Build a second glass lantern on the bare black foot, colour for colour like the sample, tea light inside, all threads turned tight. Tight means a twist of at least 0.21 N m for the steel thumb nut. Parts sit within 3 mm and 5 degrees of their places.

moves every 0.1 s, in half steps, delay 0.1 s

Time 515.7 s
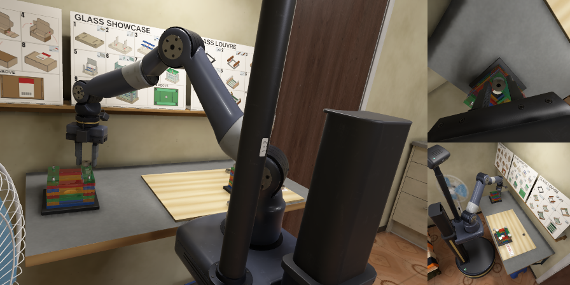C515 R408588467500600500597500525036e477489439

R503498500501438501500
R503498500500478500500
hold
R503498500500500500481
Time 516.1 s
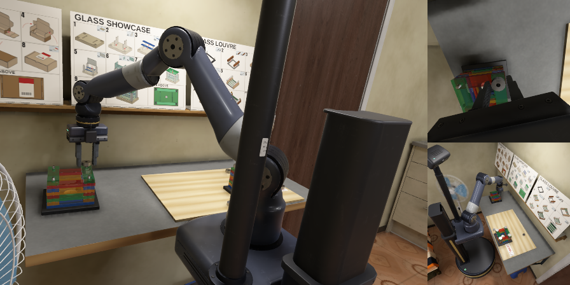C515 R408588467500600500580500560036e477489439

hold
hold
hold
R503498500500508500500
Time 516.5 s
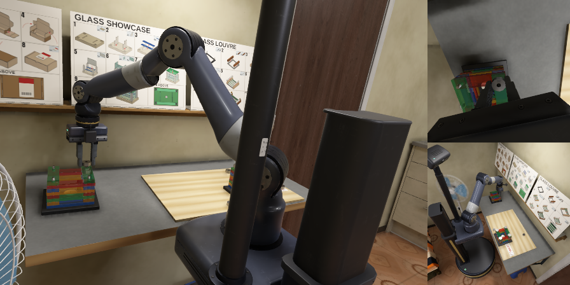C515 R408588467500600500580500560028e477489439

R503498500500546500500
R503498500500588500500
R503500500499606501500
R503500500499608501500
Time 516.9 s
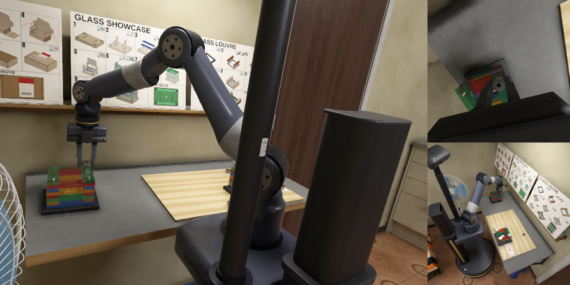C515 R408588467500600500596500529028e477489439

R503500500499608501500
R503500500499610501500
R503500500499608501500
R503500500499610501500
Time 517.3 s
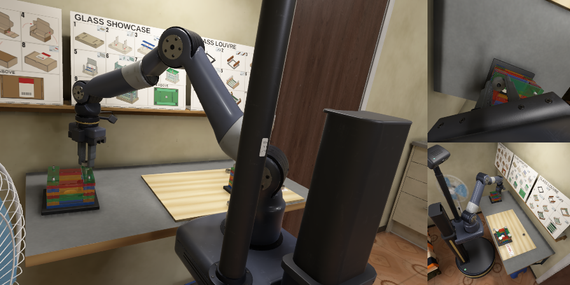C515 R408588467500600500580500440028e477489439

R503498500499608501500
R503498500499610501500
R503498500499610501500
R503498500500610500500
